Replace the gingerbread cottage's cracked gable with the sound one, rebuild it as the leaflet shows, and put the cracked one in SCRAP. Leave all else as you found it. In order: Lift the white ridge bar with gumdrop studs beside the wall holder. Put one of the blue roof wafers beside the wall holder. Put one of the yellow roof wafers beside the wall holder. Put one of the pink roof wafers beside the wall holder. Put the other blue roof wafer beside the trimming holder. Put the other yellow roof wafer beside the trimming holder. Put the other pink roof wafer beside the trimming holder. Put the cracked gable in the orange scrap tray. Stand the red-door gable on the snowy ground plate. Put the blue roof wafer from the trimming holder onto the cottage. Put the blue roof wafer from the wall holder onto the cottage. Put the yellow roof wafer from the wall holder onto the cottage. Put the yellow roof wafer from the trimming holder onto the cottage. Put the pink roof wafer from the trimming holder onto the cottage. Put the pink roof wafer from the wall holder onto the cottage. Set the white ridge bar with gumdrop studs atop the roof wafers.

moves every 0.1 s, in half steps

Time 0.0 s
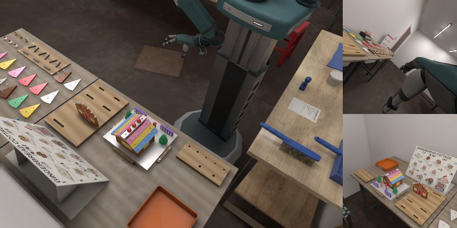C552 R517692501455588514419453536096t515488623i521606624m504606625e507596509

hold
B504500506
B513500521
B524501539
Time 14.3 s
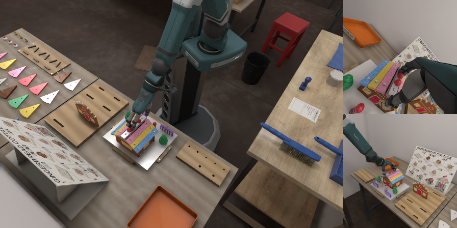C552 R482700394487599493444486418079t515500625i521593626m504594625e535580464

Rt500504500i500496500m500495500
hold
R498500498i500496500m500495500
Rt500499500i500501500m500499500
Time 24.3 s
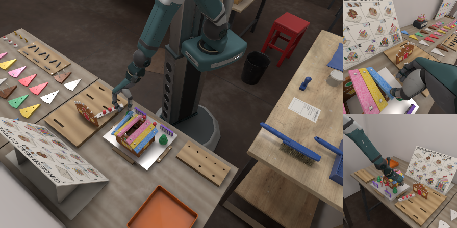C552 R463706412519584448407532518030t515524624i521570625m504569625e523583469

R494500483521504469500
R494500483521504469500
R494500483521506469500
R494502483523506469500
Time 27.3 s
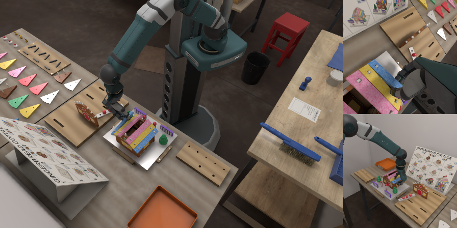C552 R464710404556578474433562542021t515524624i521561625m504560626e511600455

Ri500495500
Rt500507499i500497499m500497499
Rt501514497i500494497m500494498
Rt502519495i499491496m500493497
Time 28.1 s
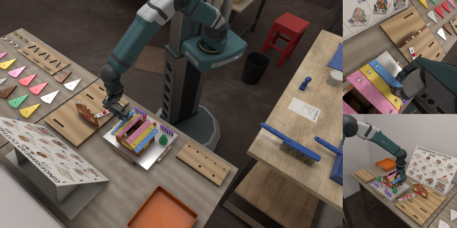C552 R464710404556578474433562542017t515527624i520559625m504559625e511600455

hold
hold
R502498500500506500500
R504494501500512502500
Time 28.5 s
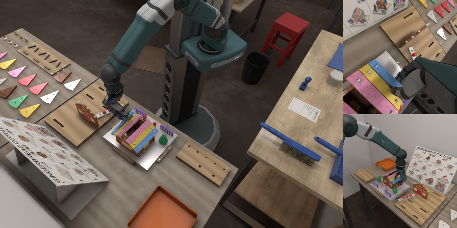C552 R464710404556578473434562543017t515527624i520559625m504559625e511600455

R504492501497512504500
R502494502495510505500
R499494504495508505500
R497490504495506505500
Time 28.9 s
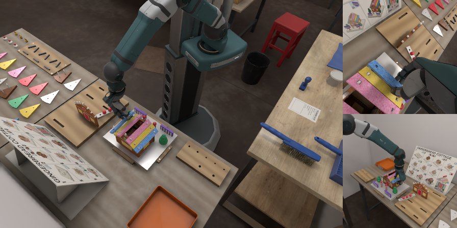C552 R464709404551579467435561546017t515527624i520559625m504559625e513597457

R493484507497504504500
R489480508
R491484507
R498494502
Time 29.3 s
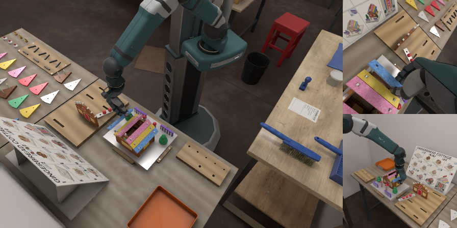C552 R463705405549580465435560547017t515527624i520559625m504559625e514595459

hold
hold
R494504515497494504500
R485508532493486509500
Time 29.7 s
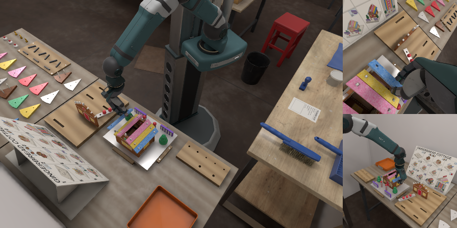C552 R462706406549580465434560545017t515527624i520559625m504559625e514594459

R477512549492478515500
R471516558491472519500
R470518564493470521500
R470518566495470523500
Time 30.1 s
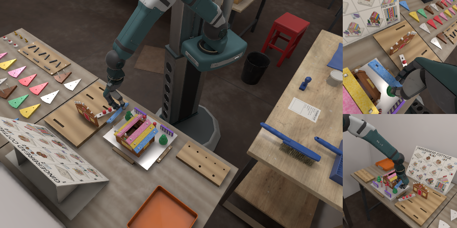C552 R456709418545584469420553528017t515527624i520559625m504559625e513591466

R470516566496470526500
R470518566498470526500
R470518564500470526500
R470518564502472527500
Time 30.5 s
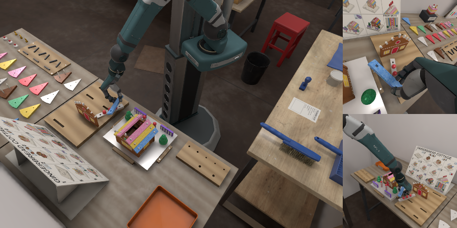C552 R451713430536590475408539510017t515527624i520559625m504559625e512590472

R470516564506472527500
R472516565508474527500
R472518565510474528500
R475518563512476528500
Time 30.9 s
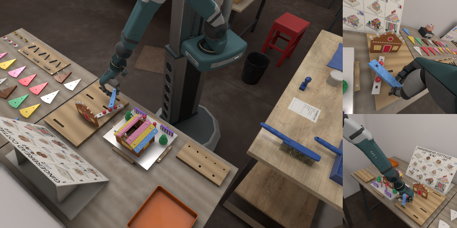C552 R443717445519597487402518489017t515527624i520559625m504559625e509590477

R475518561514476528500
R475518557514478528500
R481530546513484522500
R487540531508490513500
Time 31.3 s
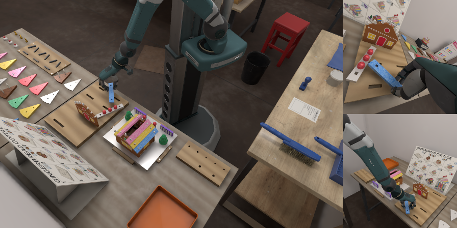C552 R438722457501600498403501475017t515527624i520559625m504559625e505592481

R494538515505496507500
R497528506502498502500t500512497i500492497m501495498
R500514502t500504499i500497499m500498499
Rt500499500i500501500m500501500
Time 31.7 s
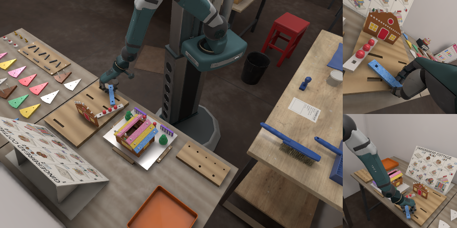C552 R437728459499600500404499472018t515527624i520559625m504559625e501596481

Rt500497500i500503500m500503500
Rt500496500i500505500m500505500
Rt500494500i500510500m500511500
Rt500498500i500508500m500508500
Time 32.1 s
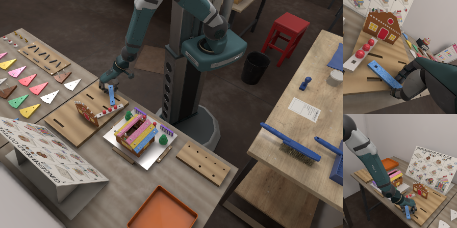C552 R437728459498600500404499472026t515523624i520563625m504563625e501596481

Rt500502500
hold
Ri501500500
hold
hold
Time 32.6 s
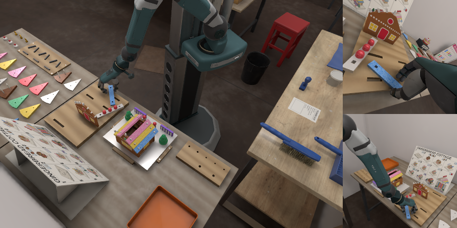C552 R437728459499600500404499472031t515524624i521570625m504570625e501596481

R502480498t500490500i500510500m500510500
R507462491496502501500
R525454469487506504500
R542458448479510505500
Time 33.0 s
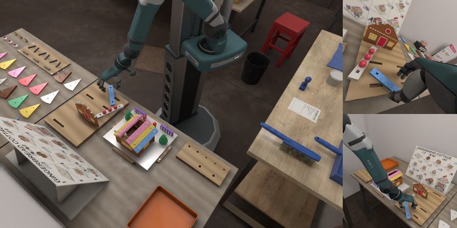C552 R439722456497600496403496474049t515515624i521579625m504579626e506592481

R554462433471514504500
R557466427467514503500
R559468426465512503500
R560470424465510501500
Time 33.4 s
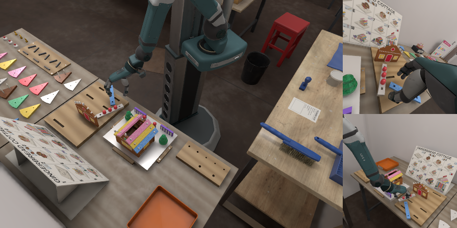C552 R452713439492595471402488487051t515514624i521580625m504580625e514586476

R560470424466508499500
R559470426464508497500
R557470426464506497500
R557472427464504495500
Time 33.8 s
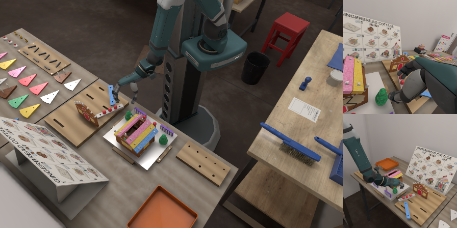C552 R464706423491585448401487495051t515514624i521580625m504580625e520584471

R553474431467504493500
R548476436469502493500
R537480451475500494500
R527488466482500495500
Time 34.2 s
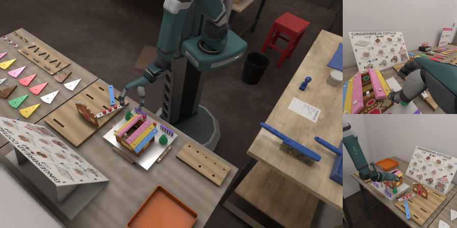C552 R472701411494573432400491500051t515514624i521580625m504580625e524583467

R515494482
hold
hold
hold
R500516498
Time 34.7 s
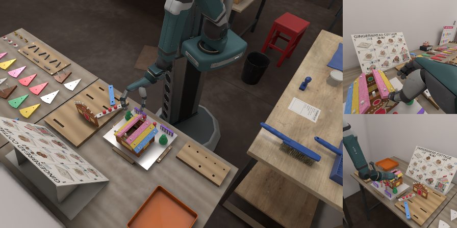C552 R474700410494572431400492500051t515514624i521580625m504580625e525583466

R500530498
R500540498
R502540498
R499536494
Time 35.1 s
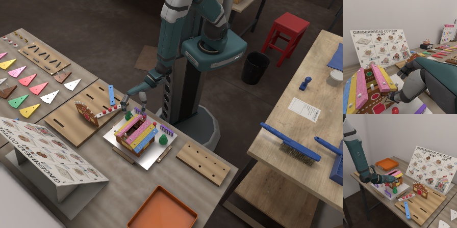C552 R474707409495572431400492499051t515514624i521580625m504580625e520589461

R494528489
R488516484500500500500
R486504484
R489494492
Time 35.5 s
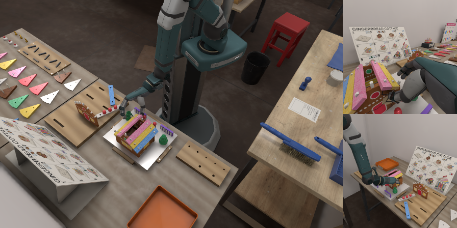C552 R472712406495572430400492499051t515514624i521580625m504580625e517593458

R492488503500502500500
R491484507
R491486507500502500500
R493488505500502500500
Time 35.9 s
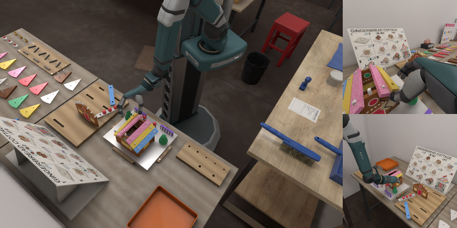C552 R470709407494572431400492500051t515514624i521580625m504580625e518591460

R495490505
hold
R497498504
R495502503500502500500
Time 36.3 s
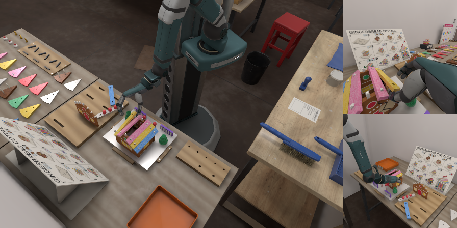C552 R469708408494572431400492501051t515514624i521580625m504580625e519590461

R495504505
R497506504
R500504500
R501504496
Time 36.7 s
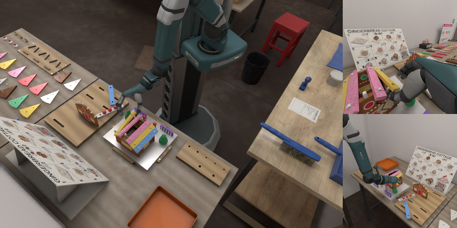C552 R468709408493572431400492502051t515514624i521580625m504580625e518590461

R504506499
R511504508
R515500518
R506484525500504500500
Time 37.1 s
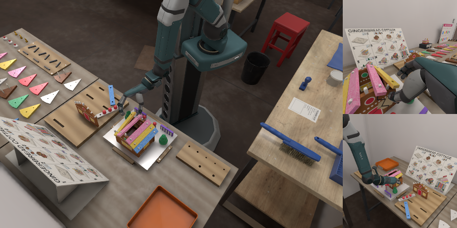C552 R470709410493572431400492501051t515514624i521580625m504580625e518590461

R493470523500506498500t500506500i500494500m500495500
R484466514505506491500i500490500
R481470505509506481500i500495500m500495500
R486480496514506472500t500504500i500495500m500495500
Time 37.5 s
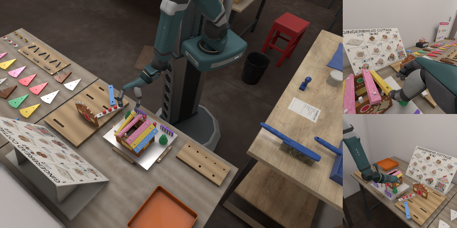C552 R468703413495574433400499506040t515519624i521572625m504575625e523584467

R492490489517504468500t500504500m500495500
R494496485519504466500t500504500
R494498485519506466500t501507499i500495499m500497499
R494498485519506466500t500501500i500499500m500499500
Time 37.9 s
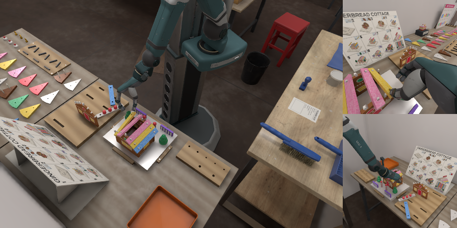C552 R467702410512581443403522511031t515524624i521569625m504570625e527581470

R492498483521506469500i500501500
R494500483521506469500t500498500
R494502485521506469500i500501500
R494500485523506469500
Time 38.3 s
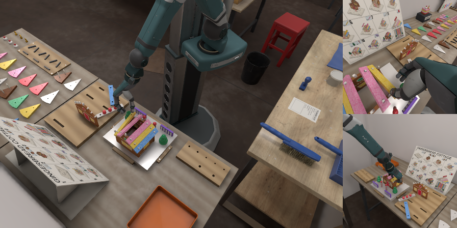C552 R467702407529584454411542520031t515523624i521570625m504570625e525583467

R494500483523506469500
R494500483523506469500
R496502485522508471500
R496502485522508473500
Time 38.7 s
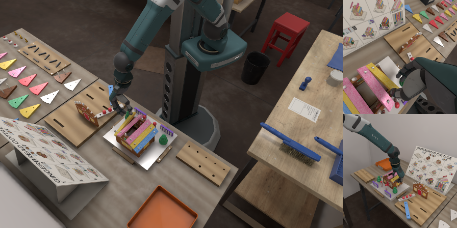C552 R466702404546582466424556532031t515523624i521570625m504570625e519589461

R496500485520506477500
R497500490514504484500
R499502494510502489500
R500500498
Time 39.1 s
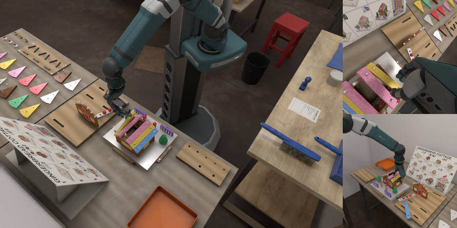C552 R466702402555579473433561542031t515523624i521570625m504570625e515595457

hold
R500498500500500500500
hold
hold
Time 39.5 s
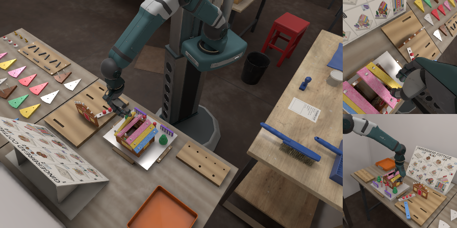C552 R466702402556578473433562542031t515523624i521570625m504570625e514596457

R505514497500496502500
R509524493498494502500
R509524491
R507518495
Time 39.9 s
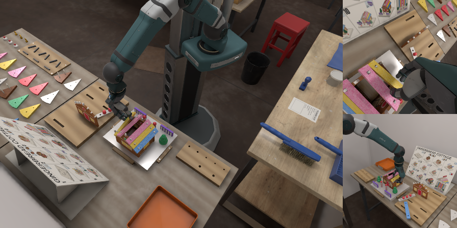C552 R467706401556579474432561540031t515523624i521570625m504570625e514597455

R504510499
hold
Rt500504500i500495500m500495500
hold
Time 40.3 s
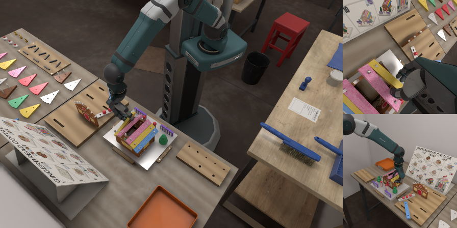C552 R468707401556579474432561540028t515524624i521567625m504567626e514597455

Rt500504500i500495500m500495500
Rt500504500i500495500m500494500
Rt500504500i500495500m500495500
Rt500505500i500495500m500494500
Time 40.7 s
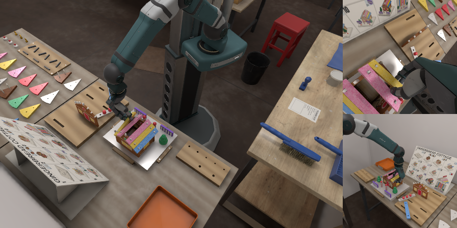C552 R468707401556579474432561540020t515526625i521562626m504562626e514597455

Rt501500500m500499500
Rt501507498i500496498m500498498
Rt501514496i499493497m501496497
Rt502519494i499490496m501494497
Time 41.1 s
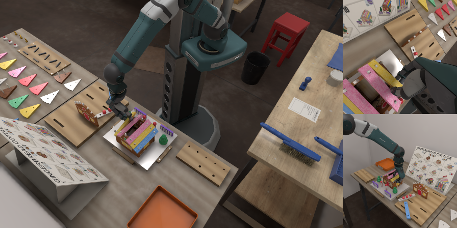C552 R468707401556579474432561540018t515527624i521560625m504561625e514597455

Rt501518495
hold
hold
R504498499500506502500
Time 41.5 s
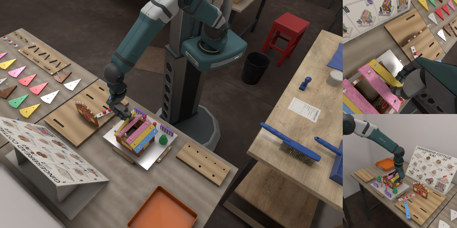C552 R468707401556579474432561540018t515528624i521560625m504561625e514597455

R506494499500514502500
R506492501497514504500
R502492500497512506500
R500492502495510505500
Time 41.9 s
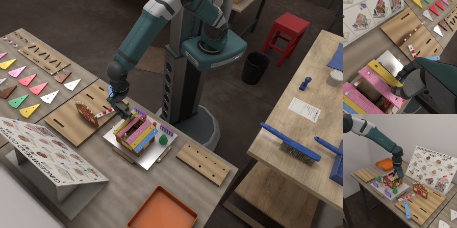C552 R468706401551580467434560545017t515528624i521560625m504561625e516595456

R497492504495506505500
R493484507
R489478508500502500500
R491484507
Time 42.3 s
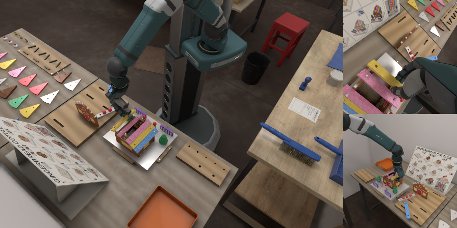C552 R467702402548580465435560546017t515528624i521560625m504561625e517593458

R497494504500500500500
hold
hold
R486506512497494504500
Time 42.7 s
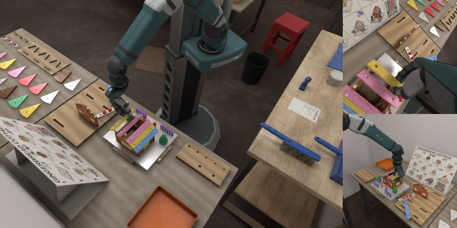C552 R466702402548580465434560545017t515528624i521560625m504561625e517592459

R472512528493486509500
R459516545490478515500
R451518556491472519500
R447522559493470521500
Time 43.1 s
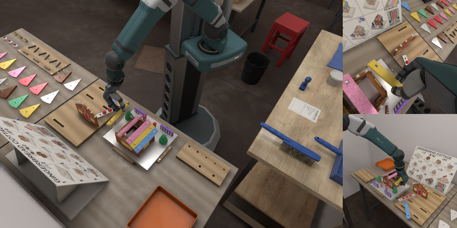C552 R457706412545583468421554529017t515528624i521560625m504561625e514592463

R445522559495470523500
R445522559496470526500
R447522561498470526500
R447520559500470526500
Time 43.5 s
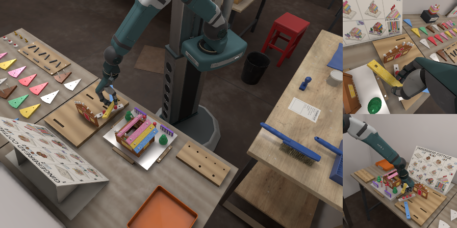C552 R446711425536590475408539509017t515528624i521560625m504561625e510592469

R449520557502472527500
R449520557506472527500
R451522558508472527500
R451520556510474528500
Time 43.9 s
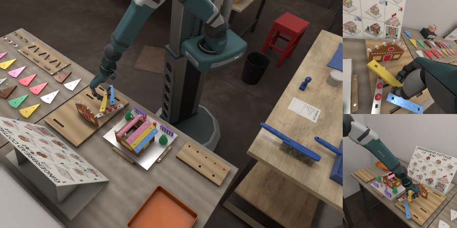C552 R434716437522597486403520490017t515528624i521560625m504561625e506594473

R452520554510474528500
R454520554512474528500
R458522550514476526500
R466532539511482520500
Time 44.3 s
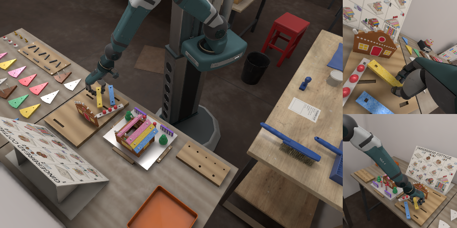C552 R425720447506600496403505475017t515528624i521560625m504561625e501597477

R478542527508490513500
R488538514
R497526506502498502500t502513497i500493498m500496499
R502514500t501504499i500497499m500499499
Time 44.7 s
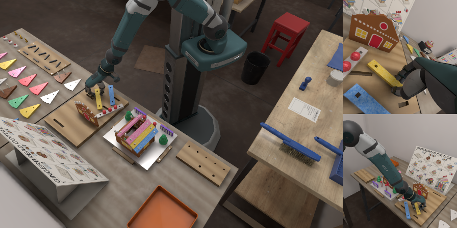C552 R422728450500600500405500470018t515528624i521561625m504561625e497602477

R500504500t500499500i500501500m500501500
Rt500497500i500503500m500503500
R500500500t500495500i500505500m500505500
Rt500495500i500508500m500508500
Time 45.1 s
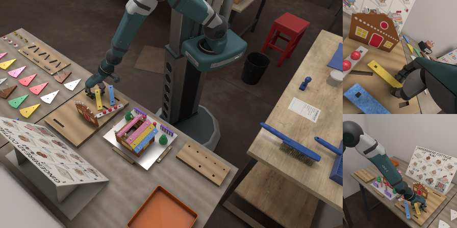C552 R422728450500600500405500470026t515524624i521565625m504565625e496603477

Rt500498500i500506500m500506500
Rt500501500
hold
hold
R502478498498502500500
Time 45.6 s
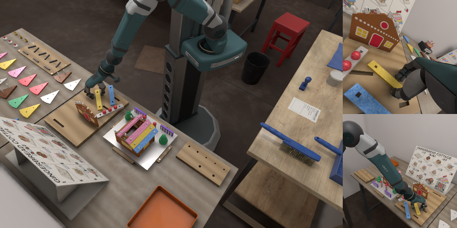C552 R422728450500600500405500470031t515524624i521570625m504570625e496603477

R507458491497504495500
R520456475492510487500
R533468456489518480500
R540474445485522476500
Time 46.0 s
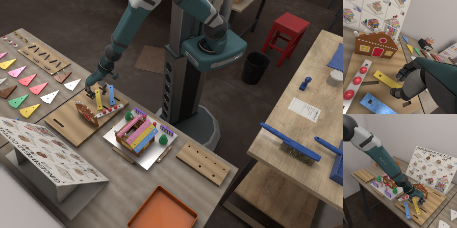C552 R427719444510599493403508479031t515524624i521570625m504570625e501597476

R545474442488524474500
R547476442488524474500
R545476438490526474500
R548478436492526473500
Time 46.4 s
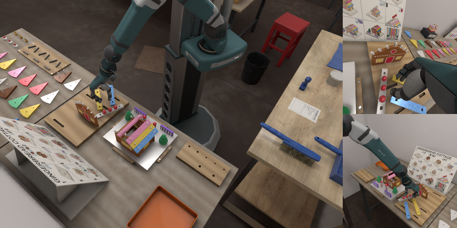C552 R438714431526595481404526496031t515524624i521570625m504570625e506594472

R548476436494526473500
R550476437496526473500
R550476435498528473500
R552476435500528476500
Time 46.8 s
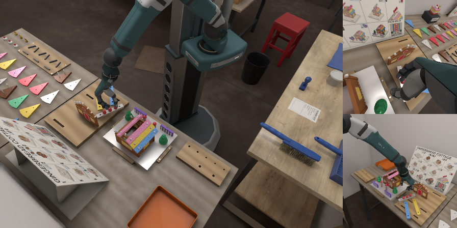C552 R449709417539588472411544514031t515524624i521570625m504570625e511593467

R552474433503528476500
R554474433505528477500
R555476431507530477500
R552476433509528479500
